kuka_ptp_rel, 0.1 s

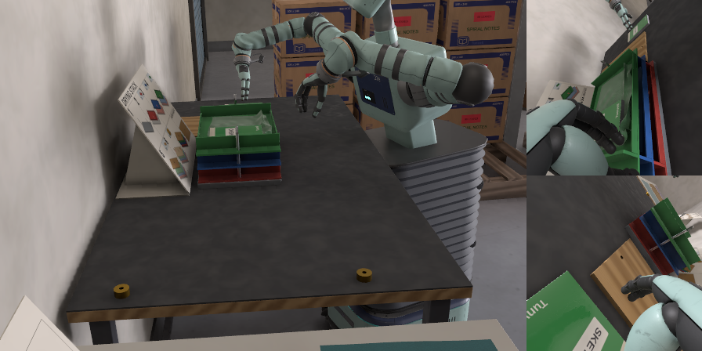R joints 116 127 -117 95 164 -83 -74, 372 -527 877, 11 -4 -99, 33 95 -1, 81, tips 13 -23 96, 17 102 97, 3 103 98. L joints 91 95 -51 119 142 -68 -11, 470 201 1022, 17 -6 -98, -25 96 -10, 28, tips 13 -19 104, 18 -59 105, 3 -59 105. Torso joints 136. Base. Camera 1120 1454 1444, -35 -85 -39, -92 39 -3

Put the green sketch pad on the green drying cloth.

R: PTP_REL {A1 -0.04, A2 -0.20, A3 -0.46, A4 -0.07, A5 -0.01, A6 0.51, A7 -0.53}
